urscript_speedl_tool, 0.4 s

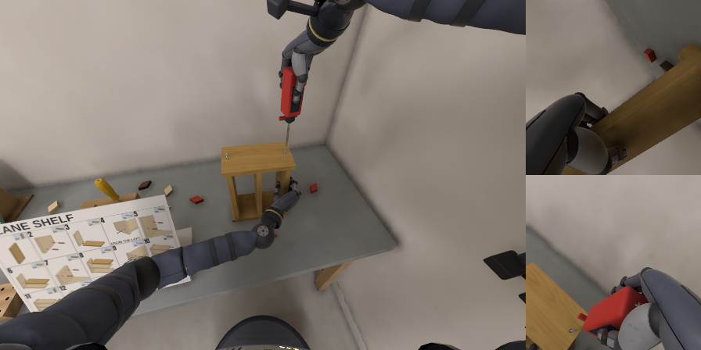R 70 198 455, -1 100 -2, -34 1 94, 35, tips 15 23 124, 21 73 125, 3 74 125, -12 64 121, -28 68 109. L 73 529 447, -15 -1 99, -99 -1 -15, 10, tips 16 -33 124, 20 -58 125, 4 -58 125, -13 -58 122, -28 -58 109. Base. Head 0 47. Camera 671, 0 73 68, 100 0 0

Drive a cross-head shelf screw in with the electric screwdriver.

speedl(in_tool([0.006, 0.001, 0.001, 0.00, 0.00, 0.00]), a=5) # right
rq_move(202) # right
set_thumb([0.000, 0.000, 0.000]) # right
set_index([0.000, 0.000, 0.000]) # right
set_middle([0.000, 0.000, 0.000]) # right
set_ring([0.000, 0.000, 0.000]) # right
set_little([0.000, 0.000, 0.000]) # right
speedl(in_tool([0.000, 0.000, 0.000, 0.00, 0.00, 0.00]), a=5) # left
rq_move(255) # left
set_thumb([0.001, -0.009, -0.007]) # left
set_index([0.001, 0.005, 0.000]) # left
set_middle([0.000, 0.000, 0.000]) # left
set_ring([0.002, -0.001, 0.000]) # left
set_little([0.000, 0.000, 0.000]) # left
set_base([0.000, 0.000, 0.000])
set_head([0.00, 0.00])
